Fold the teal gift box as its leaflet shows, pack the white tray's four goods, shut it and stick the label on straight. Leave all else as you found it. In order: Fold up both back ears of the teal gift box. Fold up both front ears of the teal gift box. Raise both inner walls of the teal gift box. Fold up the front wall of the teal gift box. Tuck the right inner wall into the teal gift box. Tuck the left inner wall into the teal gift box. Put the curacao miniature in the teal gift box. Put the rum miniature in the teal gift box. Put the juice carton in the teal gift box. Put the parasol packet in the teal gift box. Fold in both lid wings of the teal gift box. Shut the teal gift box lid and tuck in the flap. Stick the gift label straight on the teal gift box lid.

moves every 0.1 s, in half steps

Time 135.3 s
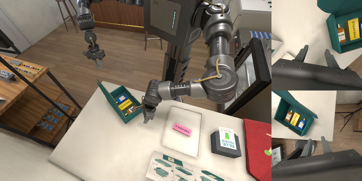C553 R423649415504595470401508513030e409560492 L499681331479598498488500599057e564586317

L597510443500536500500
L606512457500538500500
L609516471500536500500
L612518481500534500500
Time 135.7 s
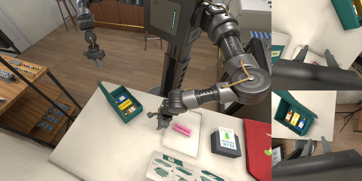C553 R423649415504595470401508513030e409560492 L521684323479598503514500599057e585585314

L612520490500534500500
L611522495500534500500
L612522498500534500500
L613522496500534500500
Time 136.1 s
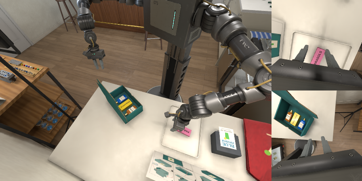C553 R423649415504595470401508513030e409560492 L543688321480598508537500593057e605585316

L613522496500534500500
L589516498500526500500
L547508499
hold
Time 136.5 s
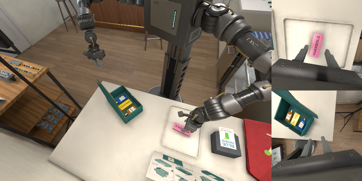C553 R423649416504595470401508513030e409560492 L558691321481598511550500587057e619584320

hold
L497500501
L500504500499502497504
L502526501e482506494
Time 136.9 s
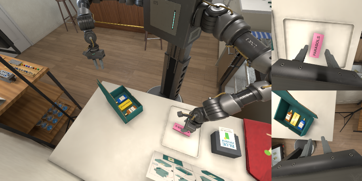C553 R423649416504595470401508513030e409560492 L558692321482598511551500586057e618585320

L502550501500500500500e473520494
L500558500e477524496
L500550500
L500540500
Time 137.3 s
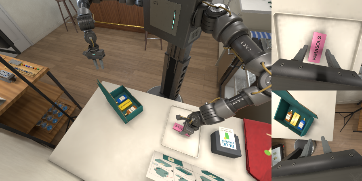C553 R423649415504595470401508513030e409560492 L558702321482598511551500586061e613589319

L502532501
L502518501
hold
hold
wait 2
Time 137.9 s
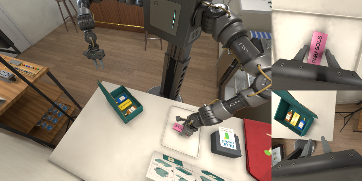C553 R423649415504595470401508513030e409560492 L558706321482598511550500586061e612591319

L500500500500500500497
L500502500500500500496
hold
hold
L500500500500500500497
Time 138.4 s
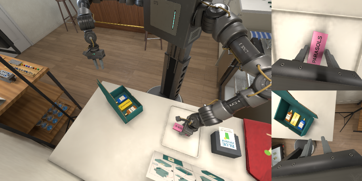C553 R423649415504595470401508513030e409560492 L558706321482598511550500586057e612591319

hold
L500500500500500500497
hold
L500500500500500500497
